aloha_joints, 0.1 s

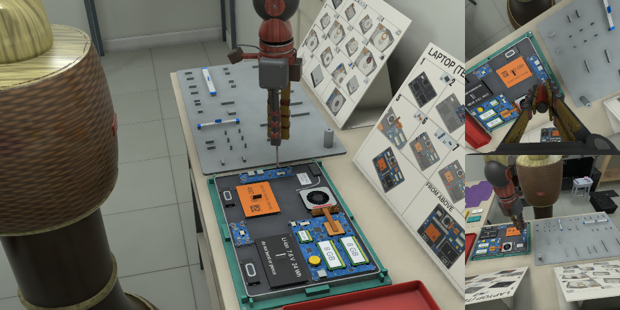R joints 13 21 43 90 1 25 8, 543 -113 974, 1 0 -100, 36 93 0, 16. Torso joints 409. Camera 384 -1005 1539, 6 82 -56, 99 -10 -5
[0.221, 0.369, 0.756, 1.567, 0.011, 0.436, 0.133, 0.12, 0.409]

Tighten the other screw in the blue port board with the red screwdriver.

[0.228, 0.347, 0.765, 1.595, 0.000, 0.428, -0.266, 0.00, 0.409]
